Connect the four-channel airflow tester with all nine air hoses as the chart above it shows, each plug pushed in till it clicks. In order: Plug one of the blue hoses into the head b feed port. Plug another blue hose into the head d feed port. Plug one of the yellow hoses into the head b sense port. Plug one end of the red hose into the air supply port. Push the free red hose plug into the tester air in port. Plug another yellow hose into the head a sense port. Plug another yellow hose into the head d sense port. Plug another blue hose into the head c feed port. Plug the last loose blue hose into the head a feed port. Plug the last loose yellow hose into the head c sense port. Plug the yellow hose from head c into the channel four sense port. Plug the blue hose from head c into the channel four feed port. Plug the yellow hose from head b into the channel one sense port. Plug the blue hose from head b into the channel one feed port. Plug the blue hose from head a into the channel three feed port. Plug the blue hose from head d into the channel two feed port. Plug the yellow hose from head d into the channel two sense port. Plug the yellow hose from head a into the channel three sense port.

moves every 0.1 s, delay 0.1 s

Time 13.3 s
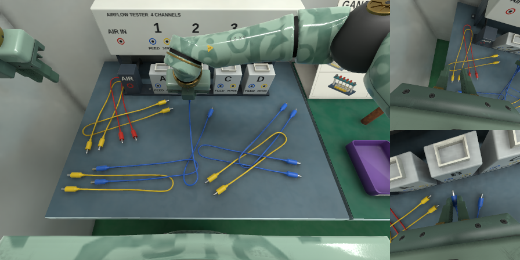C559 R496614349501594533600500498012e560538308 L416575330500594534600500499026e367524258 E500559

hold
hold
hold
hold
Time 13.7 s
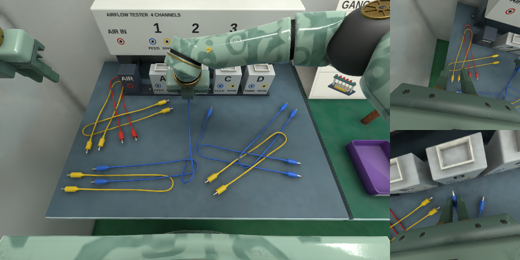C559 R496615350500594534600500499012e560539308 L416575330500594534600500499026e367524258 E500559

R500500500
hold
hold
hold
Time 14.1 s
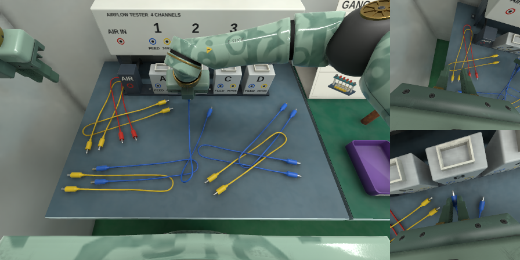C559 R496615350500594534600500499012e560539308 L416575330500594534600500499026e367524258 E500559

R501499506501500500500
R500500511
R500500512501500500500
R500499509
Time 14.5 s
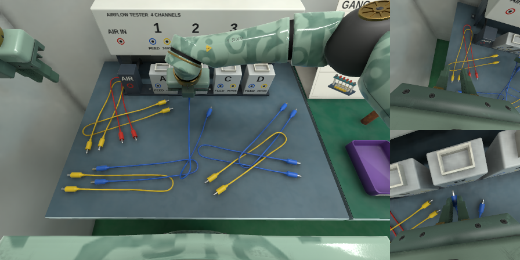C559 R496615353500594535600500499012e559540308 L416575330500594534600500499026e367524258 E500559

R500499508
R500499508
R501500510
R501500512
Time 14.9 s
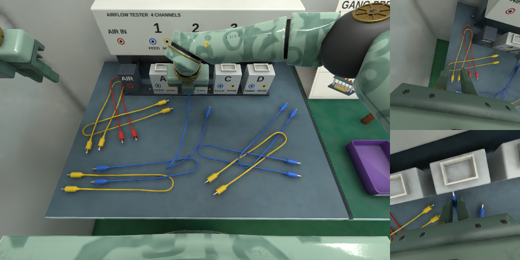C559 R496615357500594535600500499012e557540309 L416575330500594534600500499026e367524258 E500559

R501500511
R501500511
R501500508
L500500501
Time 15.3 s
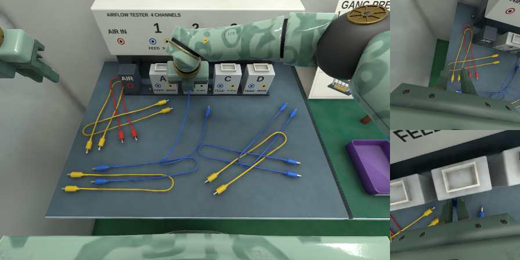C559 R496615359500594534600500499012e556541309 L416575330500594534600500499026e367524258 E500559

R501500505
R501500503
hold
R501500503
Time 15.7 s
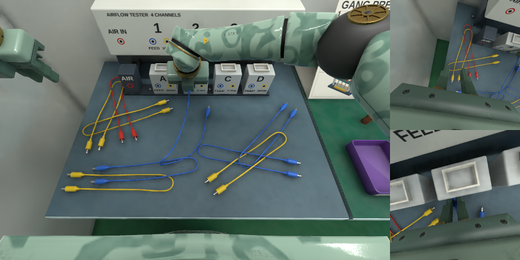C559 R496615358500594534600500499012e557540308 L416575330500594534600500499026e367524258 E500559

hold
hold
R501500503501500500514
hold
hold
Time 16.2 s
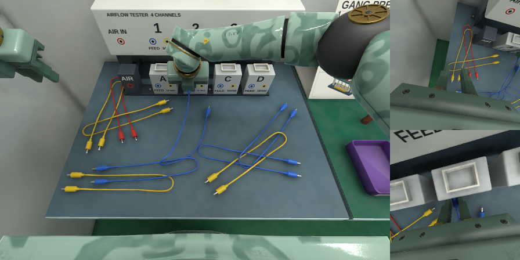C559 R496615359500594535600500499026e557540308 L416575330500594534600500499026e367524258 E500559

hold
R502495498
R507484493
R519480490500503500500
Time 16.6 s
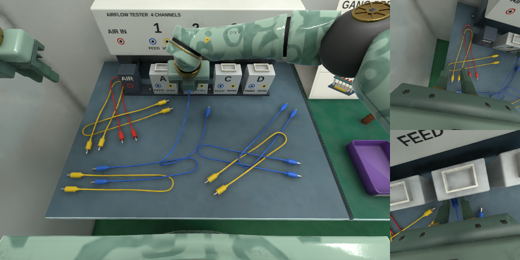C559 R496614358500594535600500499026e558540308 L416575330500594534600500499026e367524258 E500559

R536486490500509500500
R548494492500512500500e540495497
R553499493499513500500e543498494
R554501494499514500500
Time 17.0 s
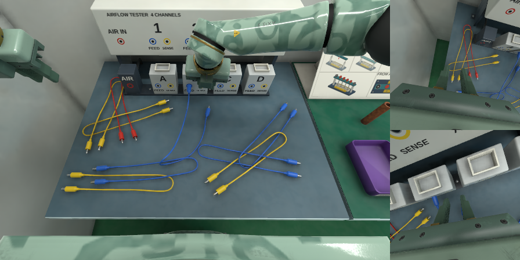C559 R512609354504594535599500486026e571534308 L416575330500594534600500499026e367524258 E500559

R553502494499515500500
R553503494499515500500
R553503494500514499500
R552503494500514499500
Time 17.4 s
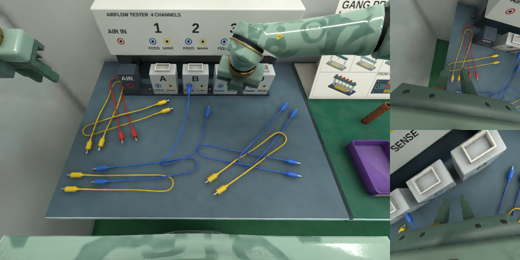C559 R535610352511594533594501465026e588533304 L416575330500594534600500499026e367524258 E500559

R552504494499514500500
R552505494499514500500
R552506494500514500500
R552508494500514500500
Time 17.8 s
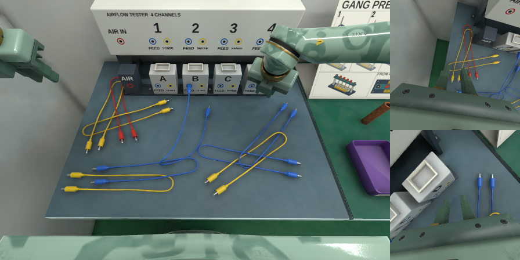C559 R558612349518594529585501447026e602533296 L416575330500594534600500499026e367524258 E500559

R551510494499513500500
R539508495499511500500
R518503497
R504500499500501499500
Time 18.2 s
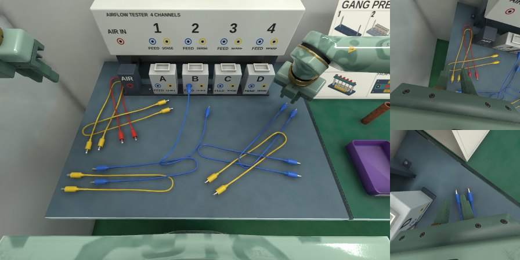C559 R576615347522594525574501433026e612535289 L416575330500594534600500499026e367524258 E500559

hold
hold
hold
R499511499
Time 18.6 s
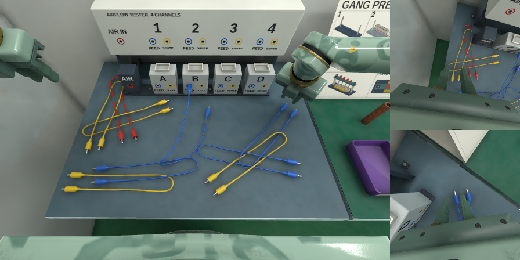C559 R576615347523594525574500433026e613535288 L416575330500594534600500499026e367524258 E500559

R498522498
R499522498500501500500
R500516499
R500512499
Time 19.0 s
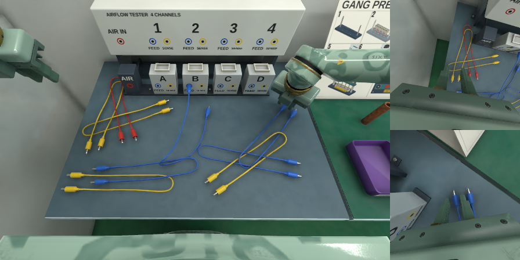C559 R576623347523594525574500432026e612538289 L416575330500594534600500499026e367524258 E500559

R500508499
R500504499
hold
hold
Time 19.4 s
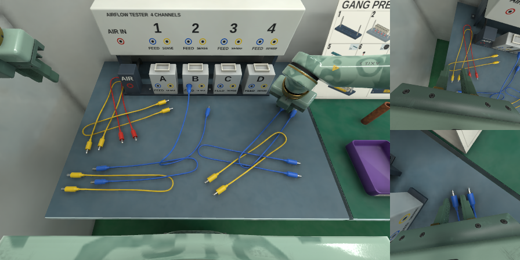C559 R576626346523594525574500432026e611541290 L416575330500594534600500499026e367524258 E500559

hold
R500500500
R500500500500500500474
hold
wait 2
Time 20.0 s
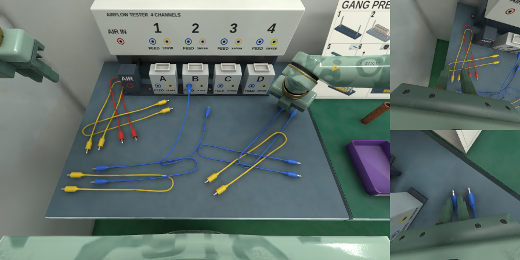C559 R576626346523594525574500432012e611541290 L416575330500594534600500499026e367524258 E500559

R499491497
R499476491
R499465486500498500500
R497460484500495500500
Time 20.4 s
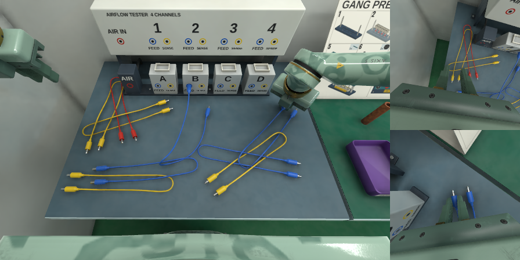C559 R576622345523594525574500433012e613538288 L416575330500594534600500499026e367524258 E500559

R491464486500490500500
R483473490499485500500
R476484495499482500500
R470494499500481500500
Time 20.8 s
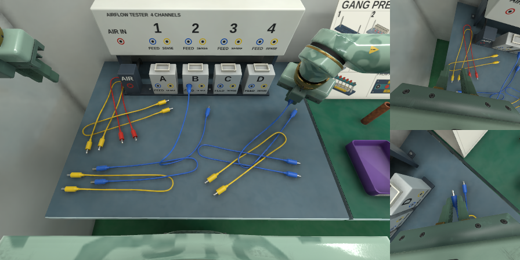C559 R572607339519594528583500444012e617530284 L416575330500594534600500499026e367524258 E500559

R468501502500481500500
R468506504500481500500
R470509507500482500500
R472512510500481500500
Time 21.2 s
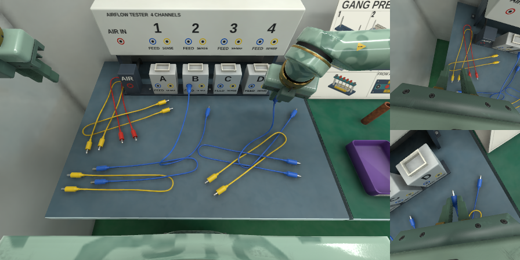C559 R559607340511594532595500470012e612529289 L416575330500594534600500499026e367524258 E500559

R478515516501482500500
R486518523501485501500
R493516521500490501500
R498508511
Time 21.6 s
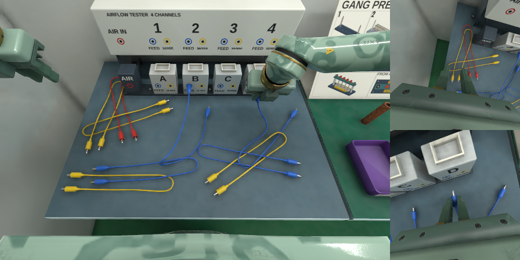C559 R549613347502594534600500495012e605534294 L416575330500594534600500499026e367524258 E500559

R500501502501499500500
hold
hold
hold
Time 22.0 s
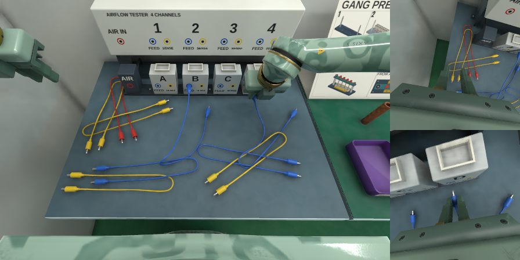C559 R548616350500594534600500499012e604535295 L416575330500594534600500499026e367524258 E500559

R500500506
R500500511
R499500511
R500499509
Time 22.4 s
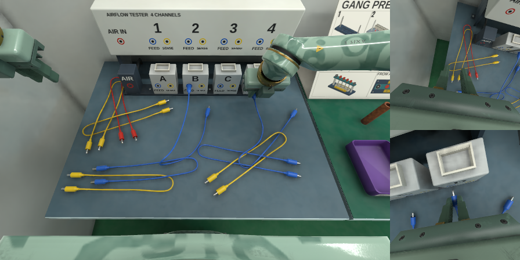C559 R548616352501594534600500499012e603535296 L416575330500594534600500499026e367524258 E500559

R500499508
R500499508
R501500510
R501500511501500500500
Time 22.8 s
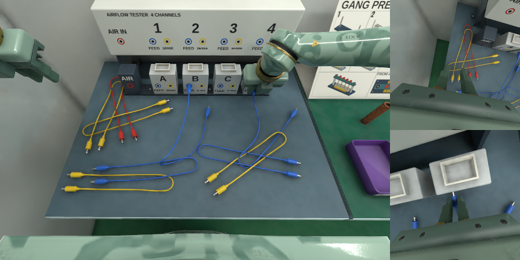C559 R548616356500594534600500499012e601536298 L416575330500594534600500499026e367524258 E500559

R501500511
R501500511
hold
hold
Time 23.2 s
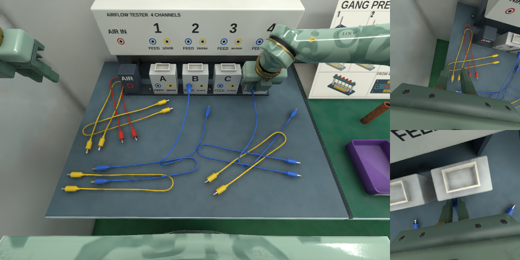C559 R548616358500595533600500499012e600536299 L416575330500594535600500499026e367524258 E500559

R501500505
R501500503
hold
hold
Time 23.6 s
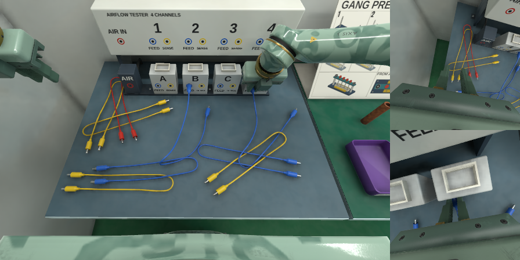C559 R548616358500594533600500499012e600536298 L416575330500594534600500499026e367524258 E500559

R500500503
R500500503501500500514 L503502502500501500507
L518513507501507500500
R501499500501500500500 L534524512503514500500
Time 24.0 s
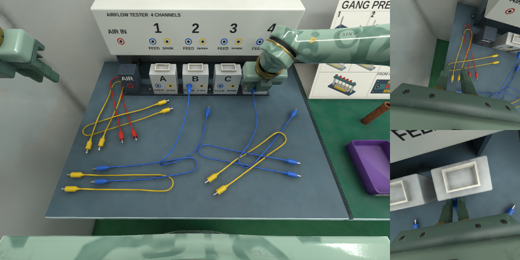C559 R548615358500594534600500499024e600536298 L417576330500594534600500498031e367524259 E500559

R503487495 L542529514504517499500e513501528
R506472488 L544530514504518498500
R514462482 L544530512504517498500
R523458479 L544531512504518498500
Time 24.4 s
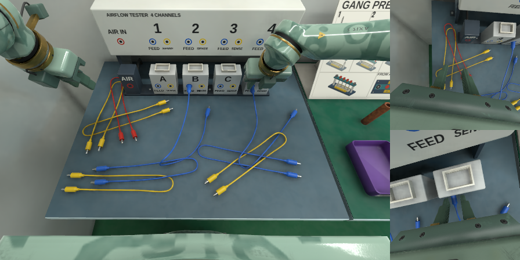C559 R549610356500594535600500499026e603532296 L433587336509592537597500476033e372525270 E500559

R529457478 L545530514505518498500
R530459478 L544529514505517498500
R531458478 L544530513504518497500
R532459478 L544530512504518497500e526518526
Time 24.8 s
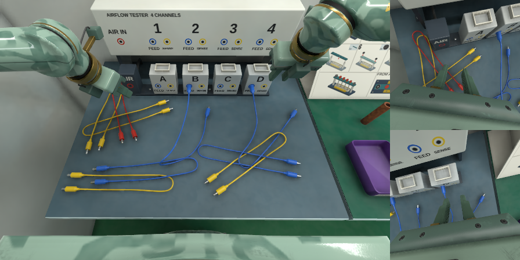C559 R560592347500594535600500499026e616523284 L452601342521590539588500452033e382531283 E500559

R535464476 L544530512504518497500
R538472474 L540527511503516497500
R541487471 L526517507502510498500
R540502471
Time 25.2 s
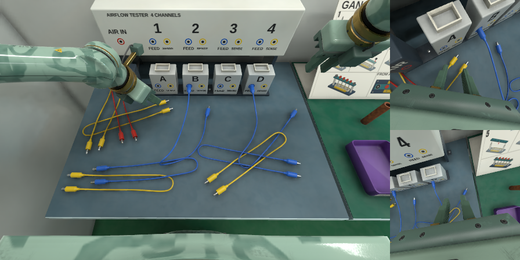C559 R575576337500594535600500499026e627519267 L470614348534587535572500431033e393540294 E500559

R525505481
R509503493
R501501499
hold
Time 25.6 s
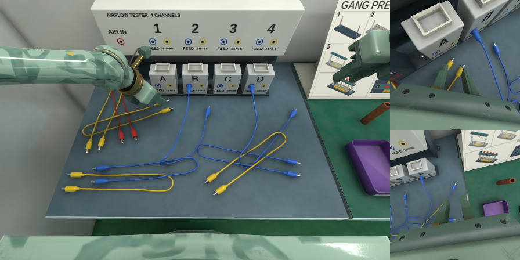C559 R586577329500594535600500499026e634524256 L472615348535587535570500429033e395541295 E500559

hold
hold
hold
R500499500 L500500500
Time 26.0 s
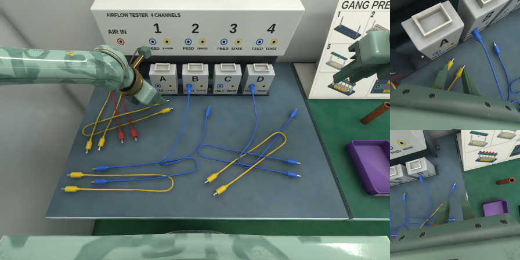C559 R586577329500594534600500499026e634524256 L472615348535587535570500429033e395541295 E500559

hold
R500499499
hold
hold
L499509508500500500497
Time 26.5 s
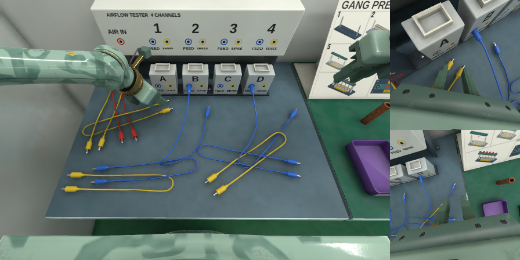C559 R586577329500594534600500499026e634524255 L472615348535587535570500429033e395541295 E500559

L499517515
L499519513
L499516507
L500512501
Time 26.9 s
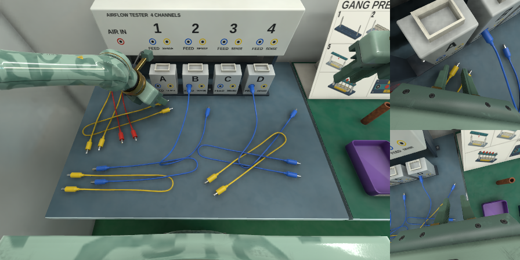C559 R586577329500594534600500499026e634524255 L472622353535587535570500429030e398544296 E500559

L500508499
L499505500
hold
hold
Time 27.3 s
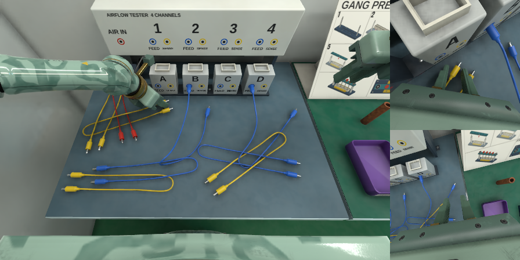C559 R586577329500594534600500499026e634524256 L472625354535587535570500429030e399547297 E500559

hold
L500500500500500500470
hold
hold
hold
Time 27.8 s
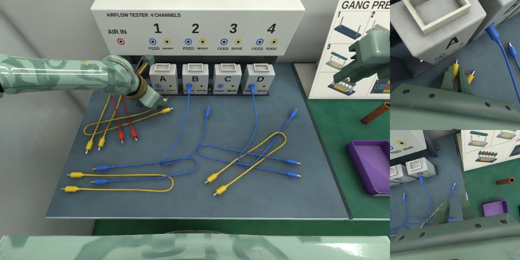C559 R586577329500594534600500499026e634524255 L472625354536587535570500429012e399547297 E500559

L500493497
L500480493
L500466489500499500500
L500459486500496500500e490474496
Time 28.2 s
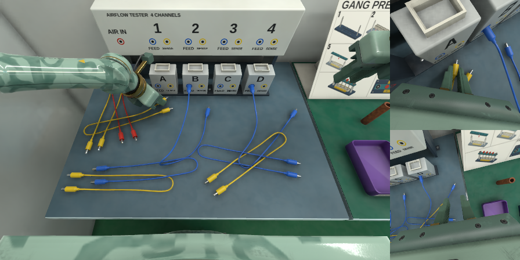C559 R586577329500594534600500499026e634524255 L472621352535587535570500429012e397545296 E500559

L504460486500492500500
L511466487500488500500
L519475489500484500500
L528486491499482500500
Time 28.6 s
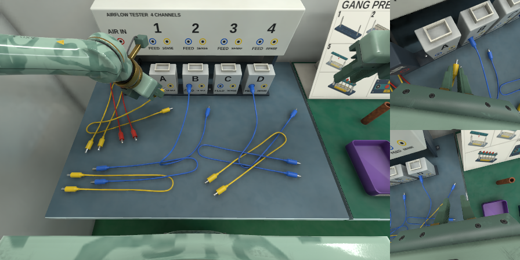C559 R586577329500594534600500499026e634524255 L474605347532586539578500437012e395535295 E500559

L533496494500483500500
L535504496500483501500
L534508497500483500500
L534510497500483500500
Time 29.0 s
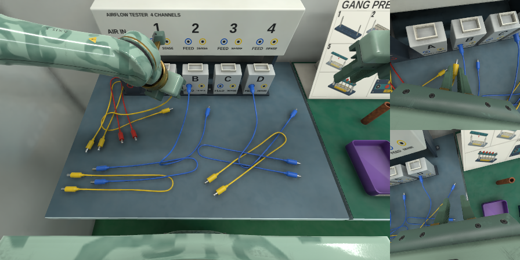C559 R586577329500594534600500499026e634524255 L489603344518587546593500463012e414533305 E500559

L533511499500483500500e549503513
L532513503500483500500
L525516510500484500500
L516521520500487500500
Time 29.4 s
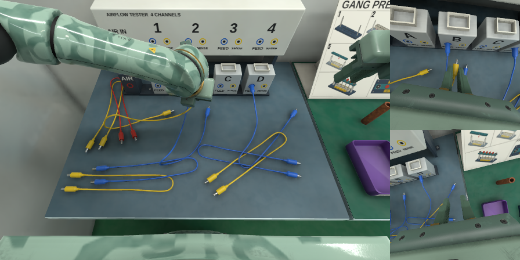C559 R586577329500594534600500499026e634524255 L501607344507587549599500485012e430535309 E500559

L508518520501491499500
L502509511501496499500
hold
hold
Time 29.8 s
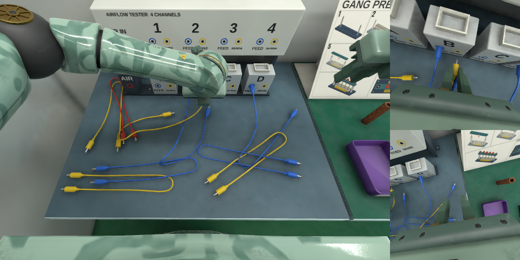C559 R586577329500594534600500499026e634524255 L506614351500587550600500499012e440541309 E500559

hold
hold
hold
L500499499
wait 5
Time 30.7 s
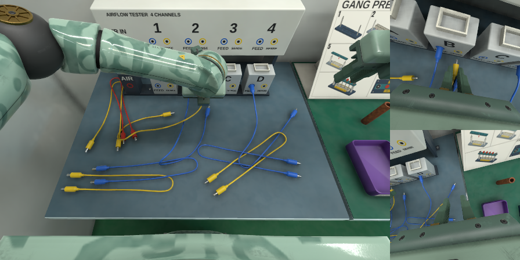C559 R586577329500594534600500499026e634524255 L506614351501587550600500499012e440541309 E500559

L499498503501499500500
L499497506502499500500
L499497507
L499498507
L500499508
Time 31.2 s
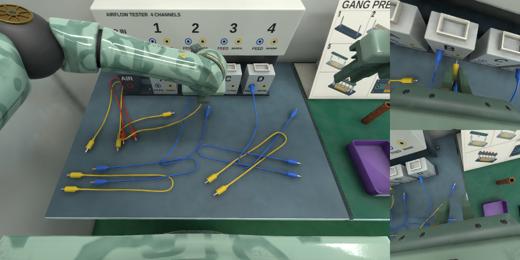C559 R586577329500594534600500499026e634524255 L506613353500586552600500500012e440541309 E500559

L500500509
L500500509
L500499509
L500499510
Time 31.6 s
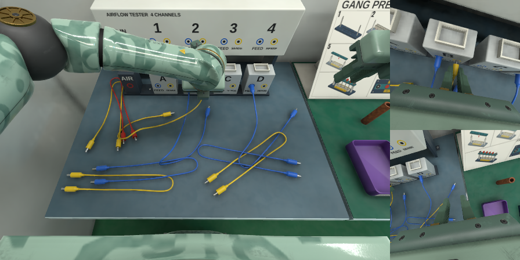C559 R586577329500594534600500499026e634524256 L506613357500586551600500500012e441541309 E500559

L500499509
L499500509
hold
L499500506
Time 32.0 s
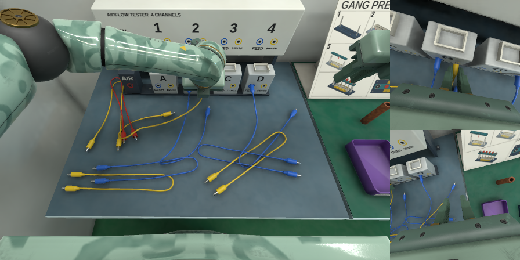C559 R586577329500594535600500499026e634524256 L506613358500587550600500500012e441542309 E500559

L500499503
hold
L500499503
hold
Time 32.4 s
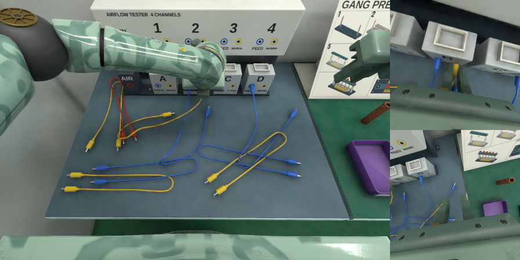C559 R586577329500594534600500499026e634524256 L506613357500586551600500500012e441542309 E500559

hold
L500500505
L500500507
L500500509
L500500512
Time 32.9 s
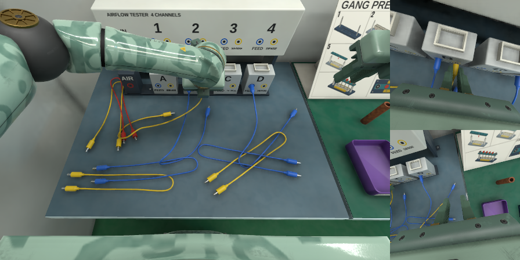C559 R586577329500594535600500499026e634524256 L506613358500586550600500500012e441542309 E500559

hold
hold
L500499503
L500499500
